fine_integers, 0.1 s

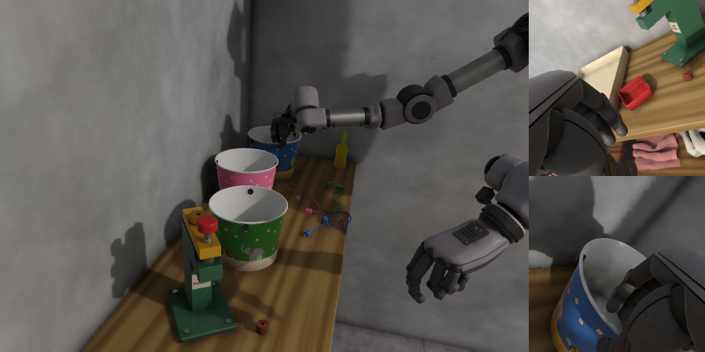R 650 -513 146, 3 -16 -99, 19 -97 16, 26, tips 15 26 124, 22 67 125, 5 67 125, -11 40 66, -27 38 59. L 598 318 193, 16 1 -99, -99 -3 -16, 26, tips 15 -27 124, 22 -68 125, 5 -67 125, -11 -40 66, -27 -38 59. Base. Camera 978 793 627, -19 -89 -41, -98 19 4
64987,-51329,14633,29655,2900,241,2590,1504,2644,12440,2229,6732,12509,500,6736,12500,-1128,3974,6588,-2708,3775,5895,59800,31763,19335,-21647,21080,-1660,2591,1533,-2667,12421,2233,-6779,12534,500,-6737,12526,-1130,-3990,6556,-2703,-3751,5921,0,0,0

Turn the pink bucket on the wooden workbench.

65031,-51345,17795,29659,2897,239,2657,1516,2663,12447,2245,6747,12496,500,6744,12497,-1130,3974,6600,-2712,3774,5904,59805,31759,19337,-21647,21079,-1660,2612,1547,-2657,12425,2204,-6862,12488,500,-6743,12523,-1151,-3990,6506,-2704,-3750,5929,-2,-2,-1
